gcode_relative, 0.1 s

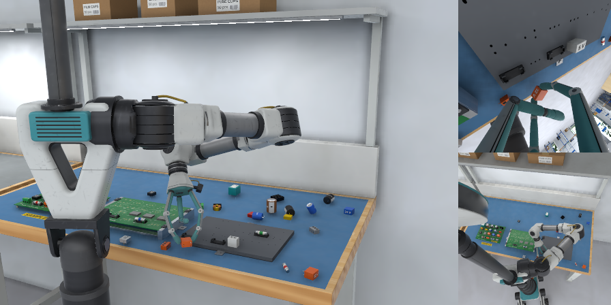R 193 -233 34, -59 -18 -79, -73 -29 62, 51, tips 0 53 154, 18 9 201, -20 10 201. Base. Camera -1000 -470 599, 97 8 -25, 8 -100 -2

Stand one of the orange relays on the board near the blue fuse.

G91 G1 X7.7 Y5.5 Z3.5 A5.3 B0.8 C4.7 S36.1
